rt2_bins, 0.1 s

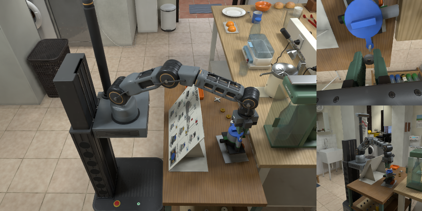R 628 -208 1087, 1 0 -100, 100 10 1, 18. Base. Camera 301 -969 1964, -4 72 -69, 100 2 -4

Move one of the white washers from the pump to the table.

0 126 146 124 128 128 112 255 128 128 128
